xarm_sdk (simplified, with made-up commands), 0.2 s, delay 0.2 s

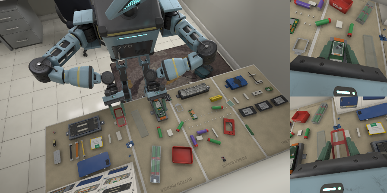R 540 -152 91, 81 11 -58, 14 -99 1, 46. L 541 81 51, 78 9 -62, 12 -99 0, 42. Camera 926 -66 869, -52 8 -85, 20 98 -3
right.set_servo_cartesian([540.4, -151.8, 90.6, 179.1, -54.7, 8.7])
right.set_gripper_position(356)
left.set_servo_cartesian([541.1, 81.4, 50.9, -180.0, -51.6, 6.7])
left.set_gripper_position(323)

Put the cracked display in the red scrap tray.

right.set_servo_cartesian([540.5, -151.7, 90.6, 179.1, -54.7, 8.7])
right.set_gripper_position(283)
left.set_servo_cartesian([541.2, 81.4, 46.4, -180.0, -51.6, 6.7])
